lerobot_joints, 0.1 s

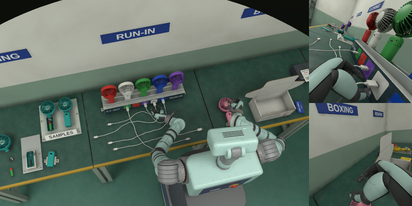R joints 8 40 -31 144 117 126 -96, 392 -248 255, 75 25 -62, 31 -95 -1, 14, tips 13 21 105, 13 58 105, 6 37 62. L joints 28 7 -50 58 99 100 -23, 531 174 49, 95 6 -31, 6 -100 1, 13, tips 12 -21 104, 13 -58 105, 6 -36 60. Torso joints 373. Base. Camera -228 397 1894, 39 -11 -91, -23 -97 2
{"right_j1.pos": 7.9, "right_j2.pos": 40.2, "right_j3.pos": -31.0, "right_j4.pos": 143.8, "right_j5.pos": 117.4, "right_j6.pos": 125.7, "right_j7.pos": -95.6, "right_grip.pos": 17, "right_thumb_x.pos": 12.9, "right_thumb_y.pos": 21.1, "right_thumb_z.pos": 104.8, "right_index_x.pos": 13.1, "right_index_y.pos": 58.2, "right_index_z.pos": 104.9, "right_middle_x.pos": 5.6, "right_middle_y.pos": 36.9, "right_middle_z.pos": 61.9, "left_j1.pos": 27.8, "left_j2.pos": 7.5, "left_j3.pos": -50.5, "left_j4.pos": 58.5, "left_j5.pos": 98.7, "left_j6.pos": 99.8, "left_j7.pos": -23.1, "left_grip.pos": 16, "left_thumb_x.pos": 11.7, "left_thumb_y.pos": -21.4, "left_thumb_z.pos": 103.8, "left_index_x.pos": 12.6, "left_index_y.pos": -58.4, "left_index_z.pos": 105.1, "left_middle_x.pos": 5.6, "left_middle_y.pos": -36.1, "left_middle_z.pos": 60.1, "t1.pos": 373.4, "forward.pos": 0.0, "left.pos": 0.0, "turn_left.pos": 0.0}

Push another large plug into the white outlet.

{"right_j1.pos": 7.9, "right_j2.pos": 40.2, "right_j3.pos": -31.0, "right_j4.pos": 143.7, "right_j5.pos": 117.5, "right_j6.pos": 125.6, "right_j7.pos": -95.6, "right_grip.pos": 17, "right_thumb_x.pos": 13.0, "right_thumb_y.pos": 21.1, "right_thumb_z.pos": 104.9, "right_index_x.pos": 13.0, "right_index_y.pos": 58.1, "right_index_z.pos": 104.9, "right_middle_x.pos": 5.5, "right_middle_y.pos": 37.2, "right_middle_z.pos": 61.1, "left_j1.pos": 27.5, "left_j2.pos": 7.5, "left_j3.pos": -51.0, "left_j4.pos": 58.3, "left_j5.pos": 97.8, "left_j6.pos": 100.0, "left_j7.pos": -22.4, "left_grip.pos": 16, "left_thumb_x.pos": 12.8, "left_thumb_y.pos": -21.4, "left_thumb_z.pos": 104.8, "left_index_x.pos": 12.5, "left_index_y.pos": -57.9, "left_index_z.pos": 105.0, "left_middle_x.pos": 5.6, "left_middle_y.pos": -36.2, "left_middle_z.pos": 62.4, "t1.pos": 373.5, "forward.pos": 0.0, "left.pos": 0.0, "turn_left.pos": 0.0}
